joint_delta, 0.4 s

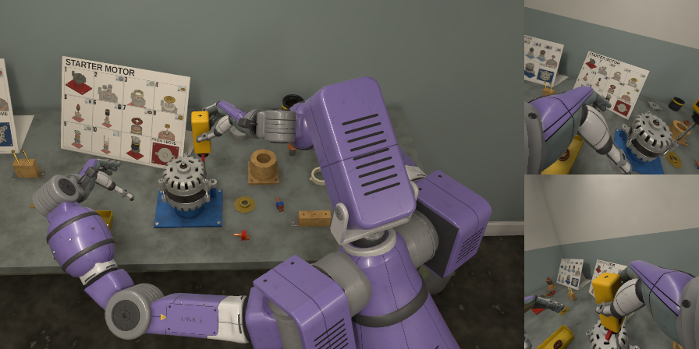R joints 114 20 -61 111 34 -86 107, 577 75 338, 40 62 -68, 92 -33 24, 33, tips 28 29 126, 20 80 127, 3 75 127, -13 70 123. L joints 98 48 -33 62 98 -78 12, 638 280 241, -10 -70 -71, -99 14 0, 96, tips 15 13 123, 21 -105 124, 4 -107 125, -13 -107 122. Torso joints 380. Base. Camera -218 508 1151, 54 -42 -73, -60 -80 2

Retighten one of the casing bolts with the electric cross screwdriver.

R499499499499501499500485t494539484i501482498m501487497r501490497 Lt500500500i500500500m500500499r500500500
